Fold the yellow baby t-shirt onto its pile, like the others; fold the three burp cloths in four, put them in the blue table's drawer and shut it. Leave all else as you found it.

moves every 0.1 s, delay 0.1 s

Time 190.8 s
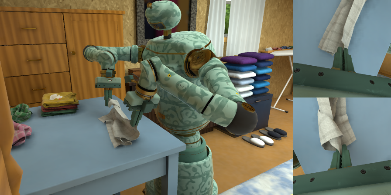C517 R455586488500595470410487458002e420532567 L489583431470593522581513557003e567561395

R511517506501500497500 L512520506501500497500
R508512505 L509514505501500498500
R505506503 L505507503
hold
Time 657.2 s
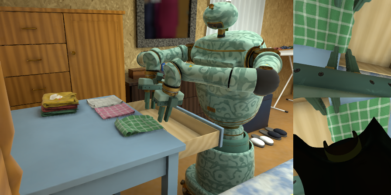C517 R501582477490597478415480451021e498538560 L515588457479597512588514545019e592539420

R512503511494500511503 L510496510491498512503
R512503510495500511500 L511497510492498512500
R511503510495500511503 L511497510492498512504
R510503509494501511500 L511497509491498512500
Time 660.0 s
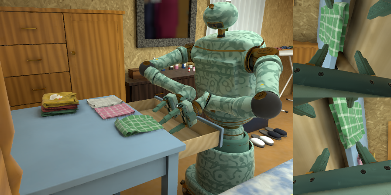C517 R508598486425537445468407481068e499552562 L520598465415537463532593519068e598560423

R485501491499500502500 L484501490
R484501491499500502500 L484500491499500501500e493492500
R484500491 L484500491499500502500e492491500
R485500492499500501500 L485500492e494493500
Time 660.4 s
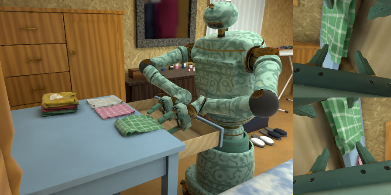C517 R500599481424532444472405483068e499549560 L512599460414533462528595516068e595558423

R487499493499500501500 L486500492
R490499494 L490499494499500501500
R492499496 L493499496
R496500498 L496499498
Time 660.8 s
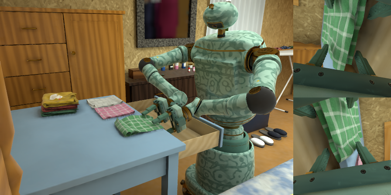C517 R495599478423531444473405485068e499547560 L507599457413531461527595515068e593556424

hold
hold
hold
R501498500500500501497 L502498501500501500497
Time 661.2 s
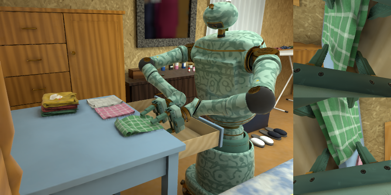C517 R494599478423531444473405484068e499547560 L506599457413530461527595515068e593556424

R502497501e500496498 L502496501500501500492
R503496501500500500495 L503495501
R503495502500500500493 L504494502
R504495503 L505495503
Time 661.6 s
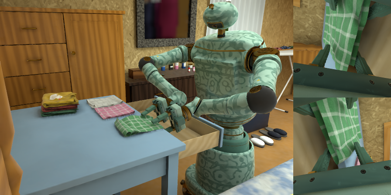C517 R495598478423531444473405484058e499546559 L507597457413531462527595515060e594555423

R506497504500500500497 L506497503500500500495
R507498504 L506498503
R507498504500500500496 L507499504500500500496
R507498504 L507498505
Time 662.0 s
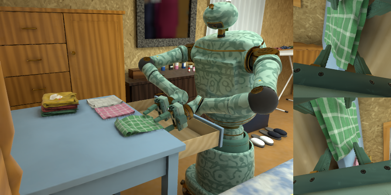C517 R497597480423531444473405484051e499547560 L509597458413531462527595515051e595556423

R507498504500500501489 L506497504500500500489
R506496503 L504496503
R506492503499500500490 L504493502500500500488
R504493503500500500488 L504493502
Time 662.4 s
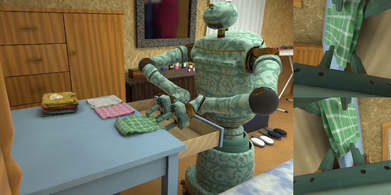C517 R500595481423530443474405484030e498548561 L511595460413531462527595515028e596556422

R502495502500500500492 L503494501500500500494e499496499
R501495501 L502495501
R501496501 L501496501
hold
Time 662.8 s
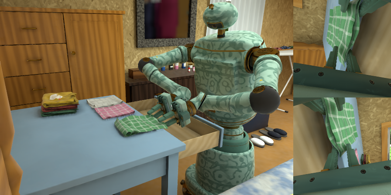C517 R500594481423531443474405484022e498548561 L512593460413531463527595515022e596555422

hold
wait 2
R500499500500500500490 L501499500500500500490
hold
hold
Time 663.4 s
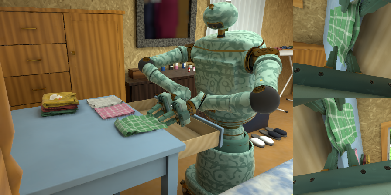C517 R500593481423531443473405484012e498547561 L512593460413531463527595515022e596555422

hold
hold
hold
R501500500500500500494 L500500501500500500488
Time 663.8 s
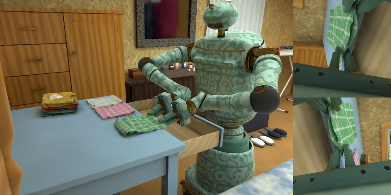C517 R500593481423531443473405484012e498547561 L512593460413531463527595515012e596555422

R501500500500500500494
hold
L501499500
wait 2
R500499501
hold
